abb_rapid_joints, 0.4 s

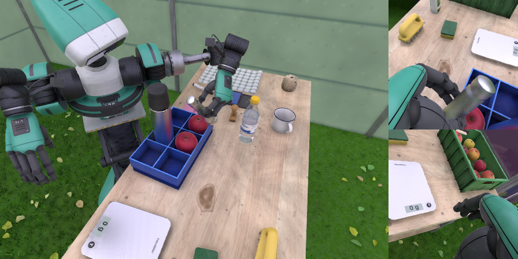R joints 125 62 -78 124 -93 95 -119, 440 -179 229, 0 0 -100, 100 0 0, 96, tips 15 -12 123, 21 106 124, 4 106 125, -13 107 122, -28 104 102. L joints 100 87 -57 110 121 -85 40, 410 279 236, -27 -56 -78, -96 12 25, 23, tips 15 -29 124, 24 -66 125, 6 -67 125, -10 -43 56, -22 -41 51. Torso joints 204. Camera 925 27 707, -65 28 -71, 40 92 0
T_ROB_R: MoveAbsJ [125.2,62.2,-77.7,123.9,-93.4,94.5,-119.0], vmax, fine, tool0;
T_ROB_R: g_MoveTo 96.0;
T_ROB_R: Set_thumb [15.0,-12.0,123.1];
T_ROB_R: Set_index [21.1,105.6,124.2];
T_ROB_R: Set_middle [4.0,106.3,125.3];
T_ROB_R: Set_ring [-12.5,106.7,121.6];
T_ROB_R: Set_little [-28.1,104.4,102.2];
T_ROB_L: MoveAbsJ [99.7,87.2,-57.4,110.1,120.6,-84.8,39.6], vmax, fine, tool0;
T_ROB_L: g_MoveTo 22.5;
T_ROB_L: Set_thumb [15.4,-29.0,123.9];
T_ROB_L: Set_index [24.3,-66.4,125.0];
T_ROB_L: Set_middle [6.1,-66.8,125.2];
T_ROB_L: Set_ring [-9.8,-42.9,56.2];
T_ROB_L: Set_little [-21.7,-41.3,50.8];
Set_torso [204.4];

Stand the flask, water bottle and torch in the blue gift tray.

T_ROB_L: MoveAbsJ [95.3,81.4,-58.0,107.7,133.0,-78.2,34.1], vmax, fine, tool0;
T_ROB_L: g_MoveTo 8.0;
T_ROB_L: Set_thumb [19.3,-61.9,109.3];
T_ROB_L: Set_index [21.6,-47.9,118.6];
T_ROB_L: Set_middle [5.4,-50.2,117.6];
T_ROB_L: Set_ring [-10.1,-42.4,55.8];
T_ROB_L: Set_little [-21.3,-41.3,50.7];
